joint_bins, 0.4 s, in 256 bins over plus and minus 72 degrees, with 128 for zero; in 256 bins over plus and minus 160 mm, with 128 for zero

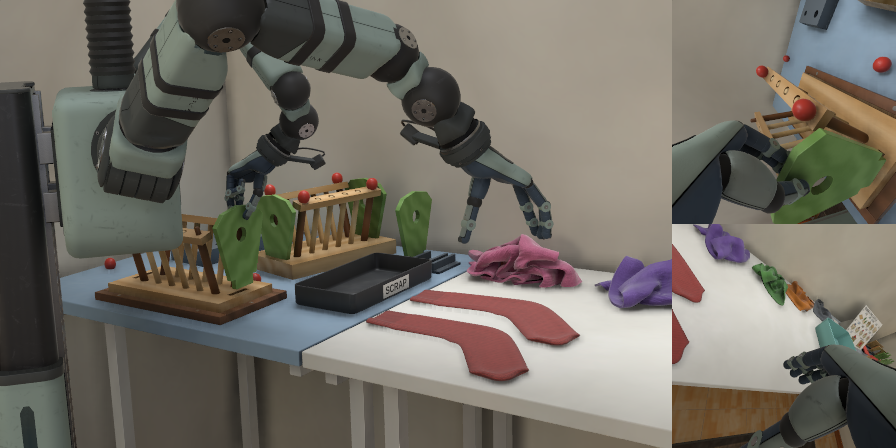R joints 164 50 12 111 39 -7 -42, 502 -358 252, -1 0 -100, 100 0 -1, 81, tips 13 -10 103, 18 89 104, 3 90 105, -11 90 102. L joints 146 15 17 128 54 -58 98, 267 271 181, -33 -26 -91, 63 -77 0, 6, tips 14 -26 105, 19 -44 106, 6 -44 105, -8 -36 47. Torso joints 725. Base. Camera 8 -1468 531, 24 95 -21, 97 -25 -4

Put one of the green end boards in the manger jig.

128 128 128 128 128 128 128 255 128 128 128 128 128 128 128 128 128 128 128 128 128 128 128 128 128 128 128 0 128 128 128 128 128 128 128 128 128 128 128 128 128 128 128 128
